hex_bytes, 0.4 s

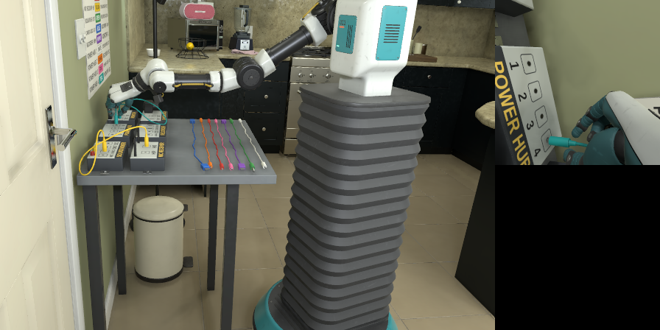R -448 400 1567, -37 80 46, -83 -7 -55, 7, tips 15 31 125, 16 63 125, 7 43 74, -10 40 66, -22 39 60. Base. Camera 1338, 2 34 94, 100 -6 0

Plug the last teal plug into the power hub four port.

800800800800800800FF580285B80180D7A17FE800800800800800800800800800800800800
